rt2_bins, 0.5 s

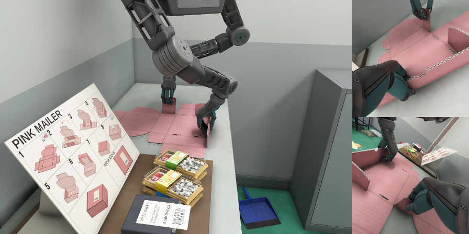R 161 -124 865, -2 4 -100, -50 87 5, 0, tips 15 41 124, 22 53 125, 5 54 125, -13 53 122. L -106 -83 819, -18 -15 -97, -78 -58 23, 0, tips 16 -38 123, 20 -49 123, 4 -52 123, -13 -53 121. Base. Camera -717 851 1358, 60 -69 -40, -75 -66 1

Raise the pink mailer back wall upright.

0 119 127 130 154 84 130 255 128 128 128 128 128 128 128 128 128 128 128 128 129 128 128 129 128 134 255 128 128 128 128 128 128 128 128 128 128 128 128 128 128 128
